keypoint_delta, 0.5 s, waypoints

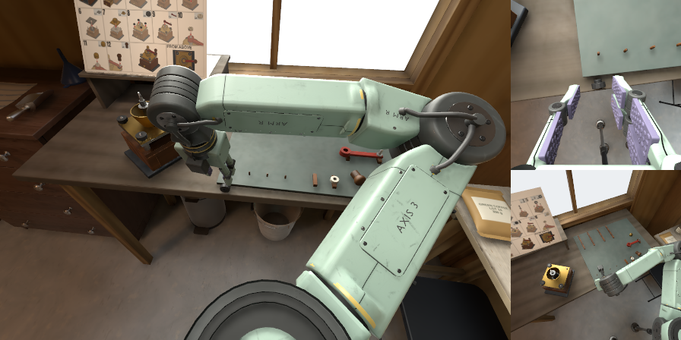R -87 400 349, 8 95 31, 97 0 -25, 43. Base. Camera 486, 0 75 67, 100 0 0

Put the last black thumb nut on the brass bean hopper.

R512534486486496501490496522
